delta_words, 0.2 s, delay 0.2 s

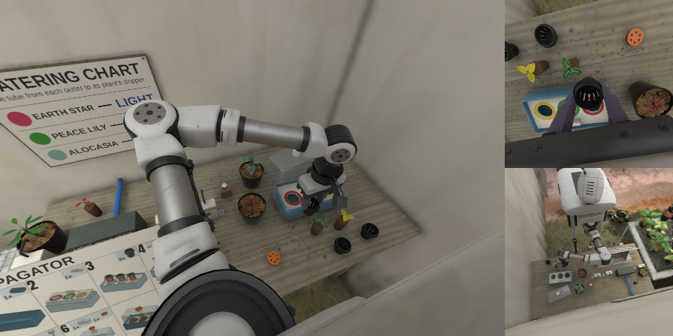R 177 491 307, 0 100 0, -93 0 -37, 42. Base. Camera 1466, 0 74 67, 100 0 0

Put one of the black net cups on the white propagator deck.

R left 23 down 30 away 79 tipaway 0 close 5
